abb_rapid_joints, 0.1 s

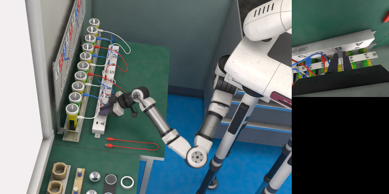R joints -105 59 84 126 144 76 -41, 675 329 833, 65 34 -68, -47 88 0, 15. Torso joints 563. Base. Camera 24 1297 2285, 28 -60 -75, -84 -53 12
MoveAbsJ [-105.0,59.3,84.1,126.2,144.1,75.6,-40.9], vmax, fine, tool0;
g_MoveTo 14.9;
Set_torso [563.5];
Set_base [0.0,0.0,0.0];

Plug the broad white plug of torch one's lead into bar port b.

MoveAbsJ [-105.0,58.8,84.8,125.8,144.9,75.1,-40.8], vmax, fine, tool0;
g_MoveTo 0.2;
